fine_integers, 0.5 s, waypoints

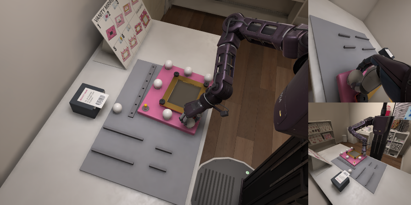R 363 -37 65, 0 -1 -100, 85 53 0, 32, tips 13 16 104, 20 60 105, 6 61 105, -8 35 48, -18 34 44. Base. Camera 374 517 943, 15 -55 -82, -95 -32 4
36291,-3734,6547,15186,27480,-80,3196,1295,1607,10408,1955,6032,10503,552,6093,10501,-811,3488,4787,-1805,3404,4369,0,0,0

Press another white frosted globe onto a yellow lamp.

36418,-3740,8290,15178,27482,-67,5400,1302,397,10427,1972,7332,10532,565,7385,10528,-811,3438,5037,-1805,3354,4569,5,-12,-1
